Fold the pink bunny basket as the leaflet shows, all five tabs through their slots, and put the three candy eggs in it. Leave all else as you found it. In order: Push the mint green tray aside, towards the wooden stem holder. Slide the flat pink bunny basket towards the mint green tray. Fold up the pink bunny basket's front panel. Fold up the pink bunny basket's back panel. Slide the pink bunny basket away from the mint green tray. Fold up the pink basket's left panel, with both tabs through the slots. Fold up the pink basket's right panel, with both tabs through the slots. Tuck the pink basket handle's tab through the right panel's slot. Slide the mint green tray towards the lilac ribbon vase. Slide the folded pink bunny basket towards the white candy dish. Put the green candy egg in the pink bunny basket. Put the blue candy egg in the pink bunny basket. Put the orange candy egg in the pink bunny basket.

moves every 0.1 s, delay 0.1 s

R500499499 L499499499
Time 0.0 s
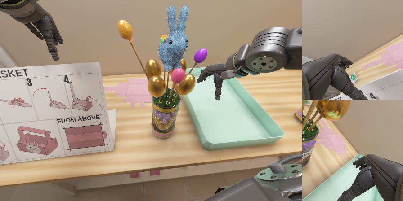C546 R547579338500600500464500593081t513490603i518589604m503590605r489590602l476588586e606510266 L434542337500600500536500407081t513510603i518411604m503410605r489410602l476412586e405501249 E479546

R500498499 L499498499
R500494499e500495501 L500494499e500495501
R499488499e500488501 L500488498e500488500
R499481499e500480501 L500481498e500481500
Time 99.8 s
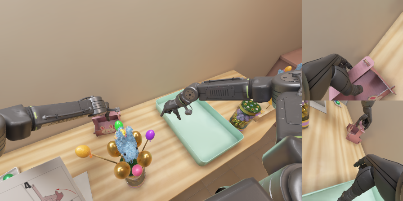C546 R522643357510599497405510529060t513489603i512587605m505536562r492534556l482533550e591560313 L443643359500600500524500403027t513489605i513434605m506464562r492465554l482468549e410563280 E479546

L528500504
L522500504r500501501
L514500502
L506500500
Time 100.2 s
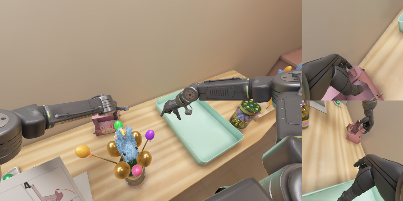C546 R522643357510599497405510529060t513489603i512587605m505536562r492534556l482533550e591560313 L452643361500600500523500403027t513489605i513434605m506464562r492466555l482468550e416566283 E479546

hold
hold
hold
Lt500495500i500504501
hold
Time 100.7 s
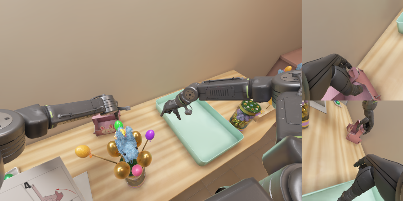C546 R522643357510599497405510529060t513489603i512587605m505536562r492534556l482533550e591560313 L452643361501600500523500403027t513488605i513434605m506464562r492467556l482468550e416566283 E479546

Lt500495500i500505500
Lt500495500i500505500
Lt500497499i500504499
Lt500493498i500508498m500500498r500500498l500499499
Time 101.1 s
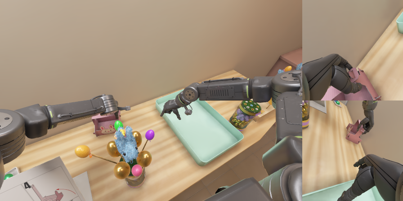C546 R522643357510599497405510529060t513489603i512587605m505536562r492534556l482533550e591560313 L452643361501600500523500403018t513482605i513440605m506464562r492467556l482468550e416566283 E479546

Lt500492498m500500497l501500498
Lr500500497l501500498
Li500503500m500500497l501500498
Lt500501501i500499501r500500498l500500498
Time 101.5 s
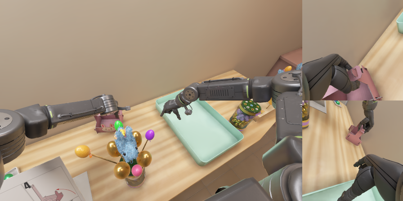C546 R522643357510599497405510529060t513489603i512587605m505536562r492534556l482533550e591560313 L452643361501600500523500403008t513475603i513446604m506464559r492467553l483467548e416566283 E479546

Lt500503501i500497501m500500504r500500502l500500503
Lt500500501i500500501m500500503r500499501l500500502
Lt500503501i500496501r500500502
Lm499500502r500500502l500500501
hold
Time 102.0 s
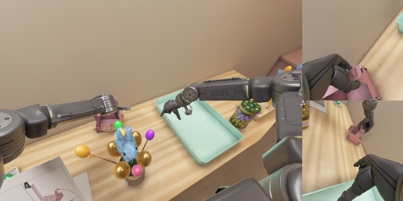C546 R522643357510599497405510529060t513489603i512587605m505536562r492534556l482533550e591560313 L452643361501600500523500403012t513478604i513443605m506464561r492466554l482467549e416566283 E479546

hold
Li499500500m500499500
R499503498 Lt500504500i499497500
R498516498 Lt500509500i500492500
R497529497 Lt500510500i500491500
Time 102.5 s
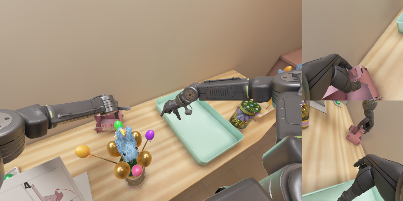C546 R522644357510599497405510529060t513489603i512587605m505536562r492534556l482533550e591560313 L452643361501600500523500403015t513480605i513441606m505463562r492467556l482467550e416566283 E479546

R496537496
R493536495
R487525492
R480514488e483504510
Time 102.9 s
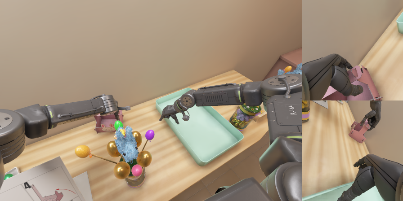C546 R521654356510599497405510529060t513489603i512587605m505536562r492534556l482533550e587566315 L452643361501600500523500403029t513489605i513432606m505463562r492466556l482467550e416566283 E479546

R473505484e482497511
R467501482 L499496498
R464500480t501502501 L499489498
R462500480 L496480499500501500500t500495500i500504500
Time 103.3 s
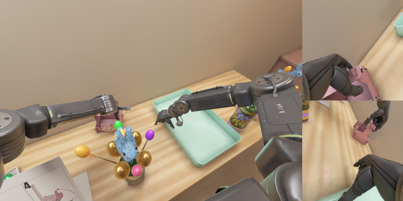C546 R513658352510599497405511529062t512488603i512587605m505536562r492534556l482533550e582566318 L452643361500600500523500403030t513490605i513432606m505463562r492466556l482467550e416566283 E479546

R463500479 L487471499500503500500t500489500i500509500
R463500479t502503501 L474469498500504499500t500487500i500512500
R462499479 L459477497501503497500t500488500i500513500e469486484
R462499479t502504501 L448488496502502494500t500489500i501512500e465491479
